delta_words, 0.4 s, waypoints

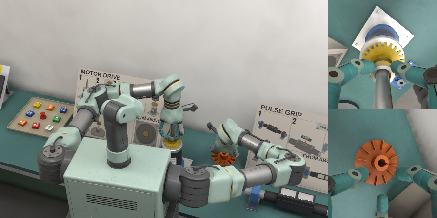R 245 1368 1464, 6 85 53, 96 -19 20, 43, tips 0 -30 147, 26 15 146, -26 15 146. L 25 1271 1439, 1 100 0, 72 -1 -69, 25, tips 0 21 146, 18 -10 146, -18 -10 146. Base. Camera 2258, 0 62 78, 100 1 0

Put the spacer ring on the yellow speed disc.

R down 1 close 1t500500500i500500500m500500500 L down 9 tipaway 0 close 14t500490495i486507494m513507494 B500500500
